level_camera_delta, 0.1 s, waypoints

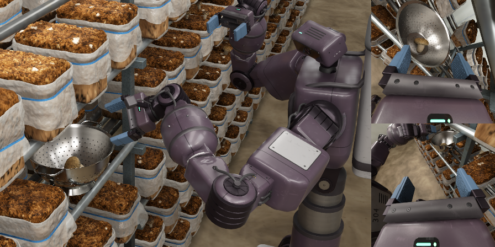R 142 654 1829, -60 26 -75, -78 1 62, 94. L -158 777 1422, -89 45 5, -22 -53 82, 90. Camera 2035, 2 48 88, 100 -4 0

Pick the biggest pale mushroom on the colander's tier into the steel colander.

R500500500 L561495493483510487503
